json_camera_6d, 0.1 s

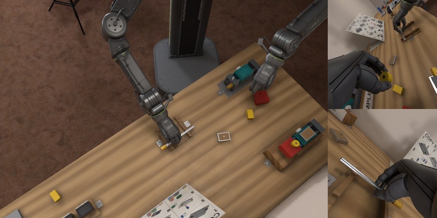R 48 121 1166, 20 62 76, 55 57 -61, 8, tips 13 26 105, 20 47 106, 5 47 106, -9 34 55, -18 33 50. L 348 -84 1117, -3 49 87, 56 -71 42, 18, tips 12 -25 105, 20 -56 106, 5 -55 106, -8 -36 47, -18 -35 43. Base. Camera 1955, 0 -39 -92
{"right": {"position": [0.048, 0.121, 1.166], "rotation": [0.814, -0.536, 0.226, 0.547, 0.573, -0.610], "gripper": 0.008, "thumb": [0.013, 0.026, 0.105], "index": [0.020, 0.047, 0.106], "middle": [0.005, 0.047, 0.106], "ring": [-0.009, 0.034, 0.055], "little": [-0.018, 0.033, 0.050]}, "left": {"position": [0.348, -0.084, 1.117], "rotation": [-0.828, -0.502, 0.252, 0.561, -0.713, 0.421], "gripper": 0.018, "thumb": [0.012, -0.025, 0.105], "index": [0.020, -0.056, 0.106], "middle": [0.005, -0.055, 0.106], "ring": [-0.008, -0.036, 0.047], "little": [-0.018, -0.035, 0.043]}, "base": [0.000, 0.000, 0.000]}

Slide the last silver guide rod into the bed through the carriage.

{"right": {"position": [0.047, 0.121, 1.167], "rotation": [0.814, -0.536, 0.226, 0.547, 0.574, -0.610], "gripper": 0.000, "thumb": [0.014, 0.036, 0.102], "index": [0.019, 0.040, 0.104], "middle": [0.005, 0.045, 0.104], "ring": [-0.009, 0.034, 0.053], "little": [-0.018, 0.033, 0.049]}, "left": {"position": [0.347, -0.084, 1.117], "rotation": [-0.827, -0.502, 0.252, 0.561, -0.713, 0.421], "gripper": 0.002, "thumb": [0.013, -0.038, 0.101], "index": [0.018, -0.047, 0.103], "middle": [0.005, -0.049, 0.104], "ring": [-0.008, -0.035, 0.048], "little": [-0.018, -0.035, 0.043]}, "base": [0.000, 0.000, 0.000]}
